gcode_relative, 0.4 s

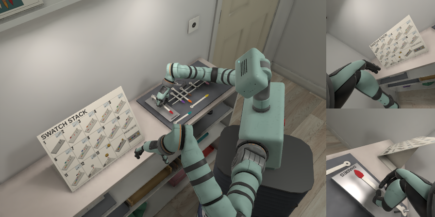R 532 -137 47, -5 3 -100, 51 86 0, 0, tips 15 30 91, 15 48 91, 5 37 57. L 420 357 329, 0 0 -100, -100 0 0, 81, tips 13 10 103, 18 -89 104, 3 -90 105. Base. Camera 235 859 1184, 19 -64 -75, -96 -29 0

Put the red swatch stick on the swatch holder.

T1 G91 G1 X0.3 Y0.4 Z-18.9 A0.0 B0.0 C0.0 S0.0
T1 M100 (thumb) -0.3 -3.4 1.1
T1 M100 (index) -0.9 3.2 0.8
